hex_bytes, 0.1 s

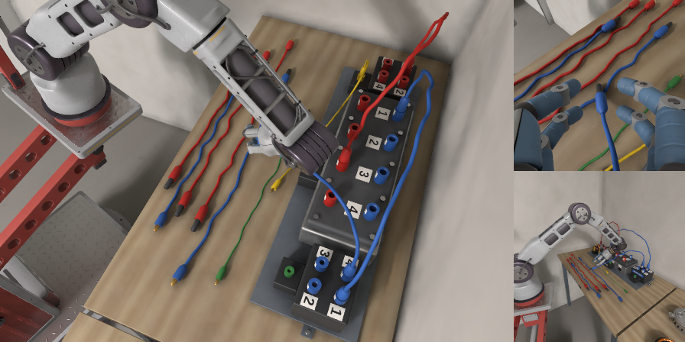R 22 757 585, -30 68 67, 91 0 41, 40, tips 18 -28 146, 18 28 147, -18 28 147, -18 -29 147. Base. Camera 852, 0 85 53, 100 -1 0

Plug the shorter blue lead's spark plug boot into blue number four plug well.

800800800800800800B048008008008008008008007EA802800811800800800800
